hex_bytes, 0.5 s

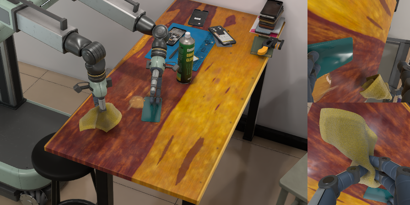R -143 1148 1385, 8 100 3, -29 0 96, 0, tips 0 7 140, 12 21 146, -12 22 146. L 39 1178 1519, -9 62 -78, -7 -78 -62, 126, tips 0 75 145, 12 -74 147, -12 -74 147. Camera 1254, 2 62 78, 100 -3 0

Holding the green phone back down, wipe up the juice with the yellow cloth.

362A6B8537F66CD801FFF8008008008008008008008008008007C3835800800800000800800800800800800800800800
